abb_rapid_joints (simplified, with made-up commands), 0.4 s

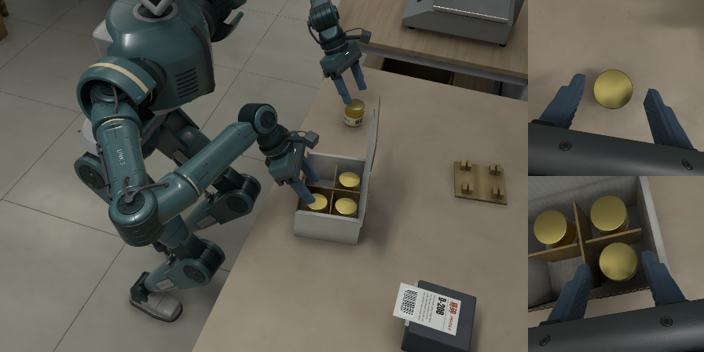R joints 86 54 -77 125 -117 82 60, 478 -172 107, 56 10 -82, 19 -98 1, 54. L joints 111 60 -107 126 -108 65 56, 470 197 99, 52 -14 -84, -26 -97 0, 64. Torso joints 247. Base. Camera 688 -973 1001, -26 64 -72, 92 38 1
T_ROB_R: MoveAbsJ [85.7,53.8,-77.4,125.3,-117.0,81.7,60.0], v10, fine, tool0;
T_ROB_R: g_MoveTo 53.7;
T_ROB_L: MoveAbsJ [110.7,59.9,-107.0,125.8,-107.8,64.5,56.5], v10, fine, tool0;
T_ROB_L: g_MoveTo 63.6;
Set_torso [246.5];
Set_base [0.0,0.0,0.0];

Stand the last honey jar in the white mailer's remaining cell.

T_ROB_R: MoveAbsJ [89.3,54.4,-77.0,126.3,-113.1,83.5,60.2], v60, fine, tool0;
T_ROB_L: MoveAbsJ [106.5,58.6,-108.9,124.9,-113.9,61.6,58.9], v100, fine, tool0;
Set_base [0.1,-0.2,0.0];
